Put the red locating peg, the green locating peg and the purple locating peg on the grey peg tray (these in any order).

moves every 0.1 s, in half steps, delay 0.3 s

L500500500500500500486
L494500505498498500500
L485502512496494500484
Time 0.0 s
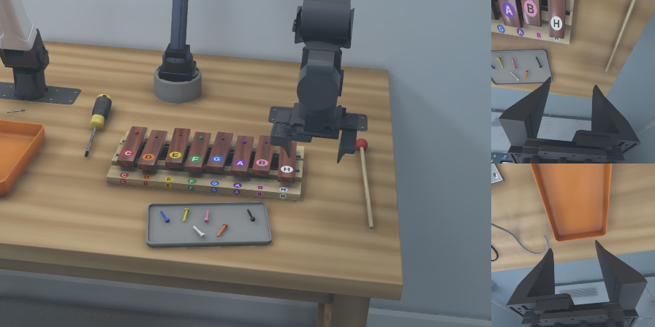C533 R389681543501600499599499487075 L536681526499600499599501489075

L470502536496492498500
L451500562498488498486
L434500590498488498500
L423502607500486498486
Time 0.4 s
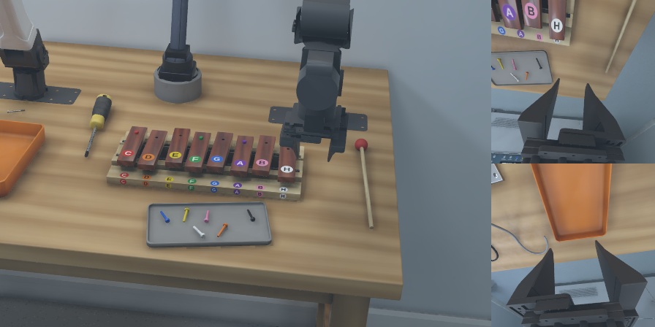C533 R389681543501600499599499487075 L535681527499600500599501489046

L418504616500484498500
L414508614498482498500
L416520610
L417534602496484500500
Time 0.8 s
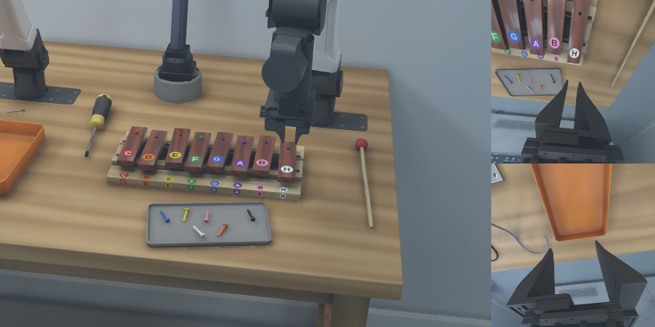C533 R389681543501600499599499487075 L527681539500600500599500490018

L431550586496486500500
L449558564498488500500
L468558538498490500500
L482550516498490500500
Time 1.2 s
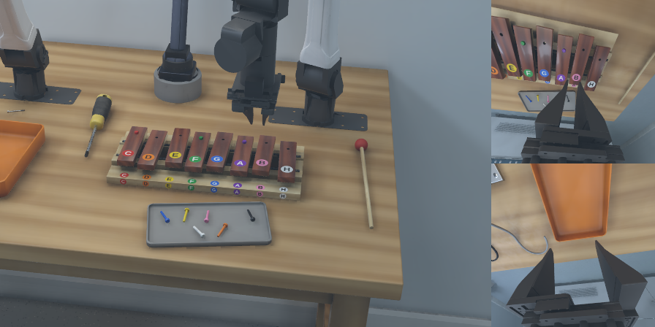C533 R389681543501600499599499487075 L515684557501600501600500492018

L490536503
hold
hold
L495504492498498500500
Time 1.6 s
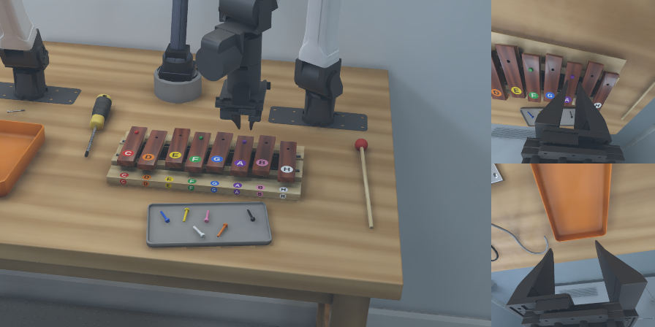C533 R389681543501600499599499487075 L510693568502600504600498495018

hold
hold
hold
hold
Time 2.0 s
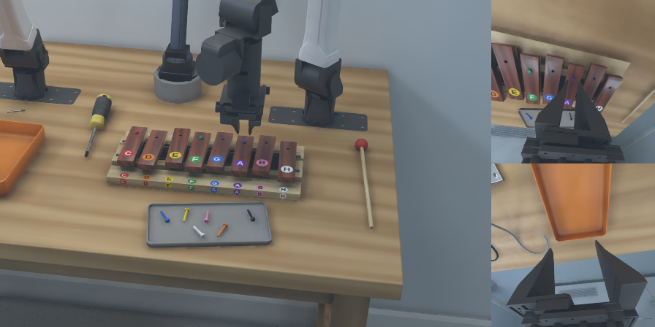C533 R389681543501600499599499487075 L509694567502600503600498496018

L499508494498500500500
L499514490496500502500
L501522490
L501526494498502500500
L501524494
L500520496
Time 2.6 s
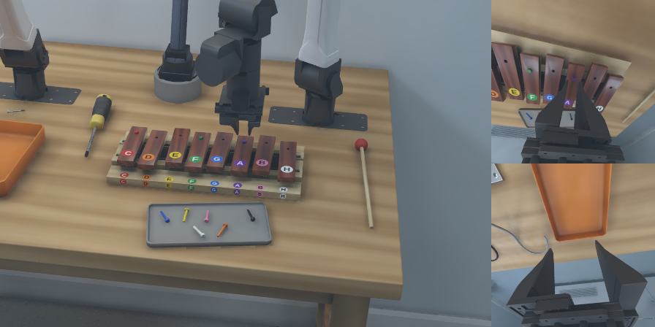C533 R389681543501600499599499487075 L509695567502600503600498496018

L500514496
hold
hold
hold
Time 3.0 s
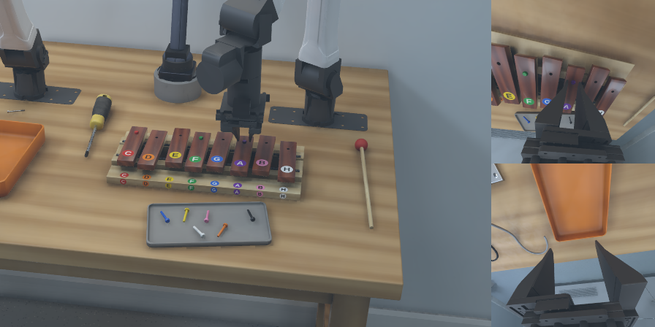C533 R389681543501600499599499487075 L509698567502600503600498496018

hold
hold
L502502498500502500482
hold
hold
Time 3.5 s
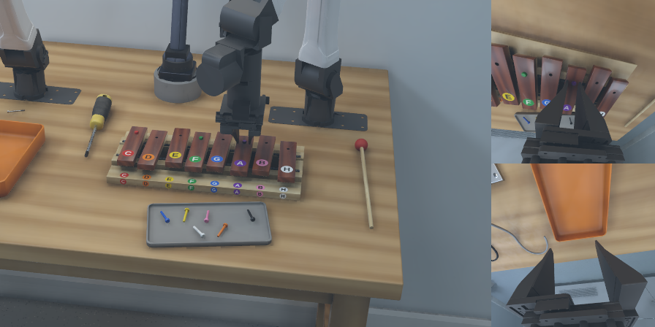C533 R389681543501600499599499487075 L509699567501600502600499496018

hold
L500502498500502500497
hold
hold
L500502498500502500508
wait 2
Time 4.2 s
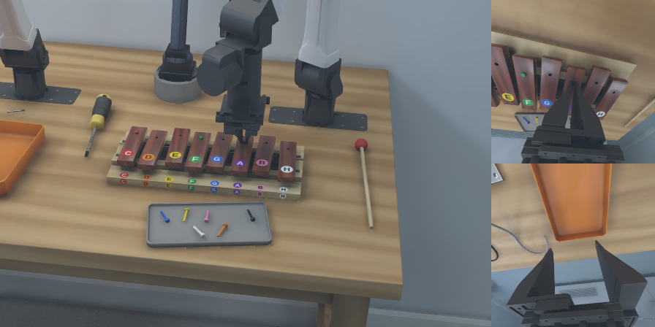C533 R389681543501600499599499487075 L509699567502600503600499496007

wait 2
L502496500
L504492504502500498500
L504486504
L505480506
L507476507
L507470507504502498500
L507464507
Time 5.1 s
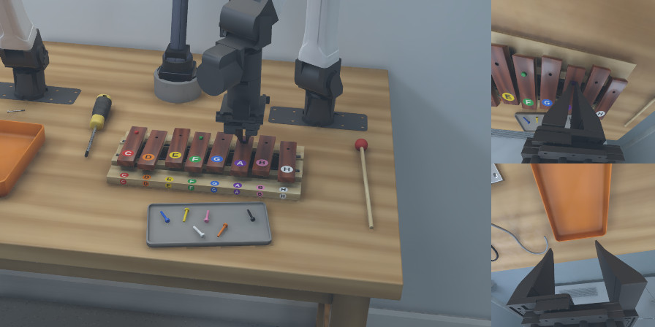C533 R389681543501600499599499487075 L509699567502600503600498496007

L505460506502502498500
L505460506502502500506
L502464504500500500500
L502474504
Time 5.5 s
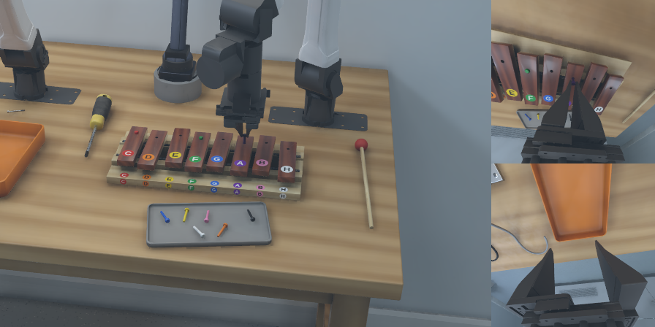C533 R389681543501600499599499487075 L510695567502600503600498496008

hold
hold
hold
L502496502
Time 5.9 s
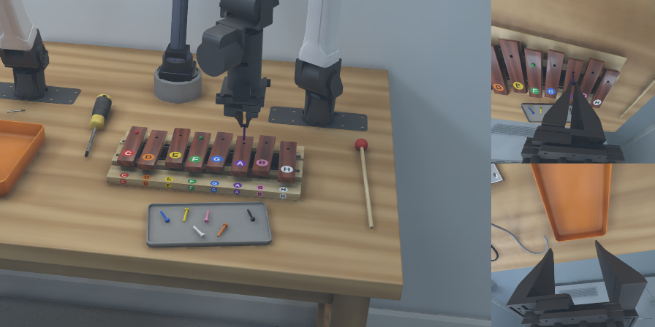C533 R389681543501600499599499487075 L509690566501600502600499496007

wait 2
L502496482496500498500
L501494458490500499500
L499492416476498501500
L496490378464494502500
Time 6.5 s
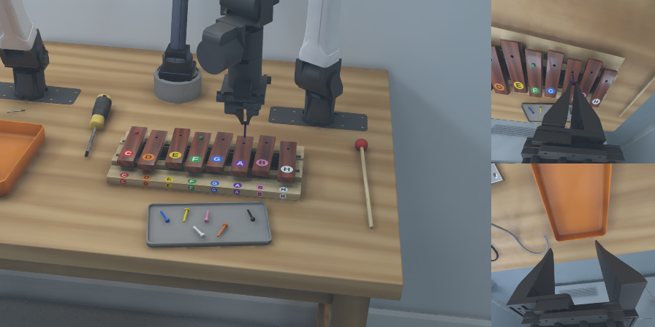C533 R389681543501600499599499487075 L510689567502600503600498496007

L495492344454492501500
L492494324446488502500
L493500314444488500500
L493506314442486501500
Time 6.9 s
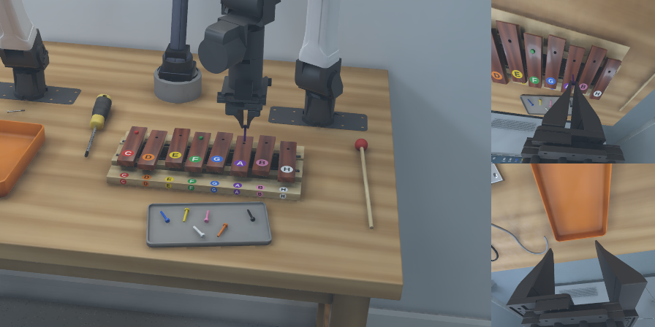C533 R389681543501600499599499487075 L509688559501600497600499499007

L494516320444486500500
L496526335448486500500
L497540367458490499500
L499550401468492500500
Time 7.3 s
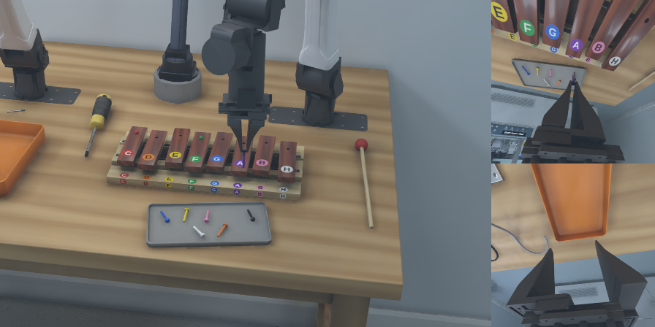C533 R389681543501600499599499487075 L509688536501597475600500506007

L501548436480496498500
L502540462
L499524476
hold
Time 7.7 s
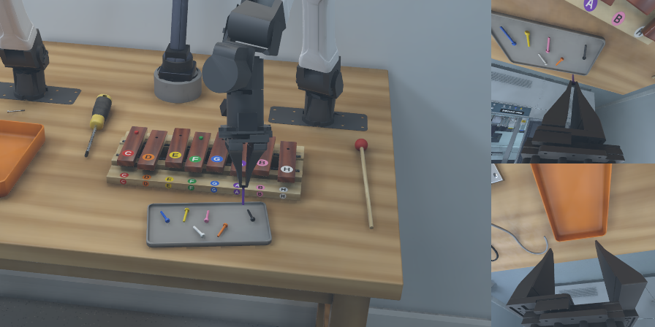C533 R389681543501600499599499487075 L509694517504590457599501512007

hold
hold
hold
hold
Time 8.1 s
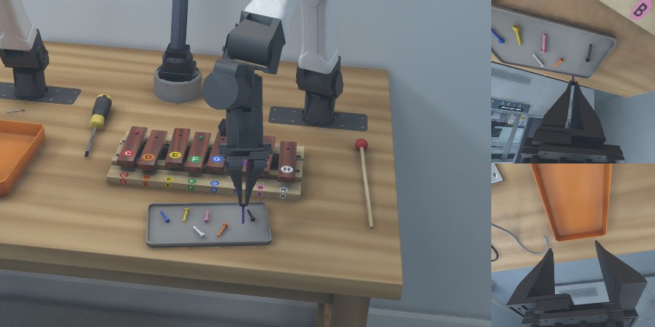C533 R389681543501600499599499487075 L509699514505589454599501513007

hold
L501508492
L501514488
L501522490
L499524492
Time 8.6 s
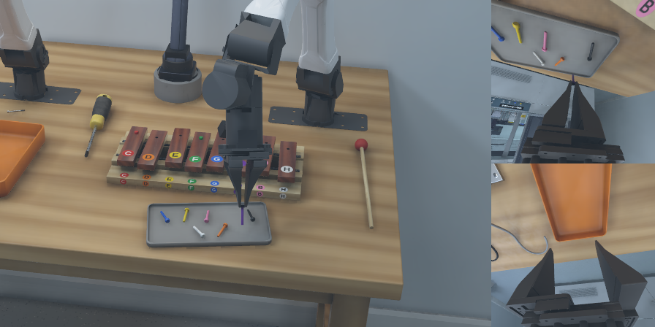C533 R389681543501600499599499487075 L509698513505588453599502513007

L499522494
L500518496
hold
L501506494498500500511
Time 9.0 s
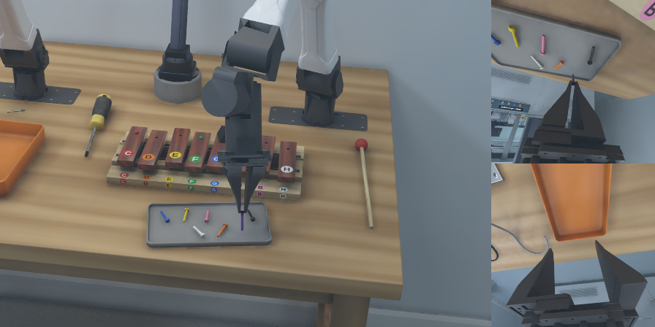C533 R389681543501600499599499487075 L509701513505588453599502513007

hold
hold
hold
hold
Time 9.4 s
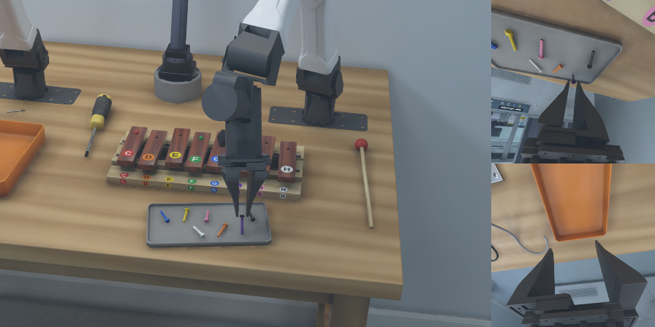C533 R389681543501600499599499487075 L508703513505588453599502513014

hold
L504490518508502497500
L504476538518502496500
L493452565526504497500
L482434593532504498500
